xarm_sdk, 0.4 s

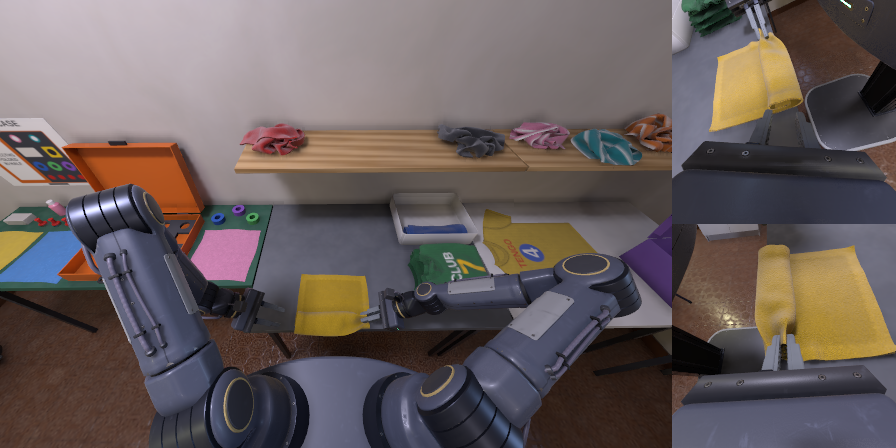R 314 -94 27, 0 75 -66, 100 1 0, 8. L 302 181 63, 0 -78 -63, -91 26 -33, 33. Base. Head 0 48. Camera 51 0 773, 67 0 -74, 0 -100 0
right.set_servo_cartesian([313.6, -94.2, 27.0, 179.7, -48.9, 90.8])
right.set_gripper_position(62)
left.set_servo_cartesian([302.3, 181.1, 62.6, -152.8, -44.7, -126.0])
left.set_gripper_position(254)
base.move(0.0, 0.0, 0.0)
head.move(0.1, 47.9)

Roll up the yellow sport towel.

right.set_servo_cartesian([314.1, -94.4, 25.6, 179.6, -48.6, 90.7])
right.set_gripper_position(31)
left.set_servo_cartesian([303.6, 183.7, 68.3, -130.9, -16.0, -166.1])
left.set_gripper_position(331)
base.move(0.0, 0.2, 0.0)
head.move(0.3, 47.9)
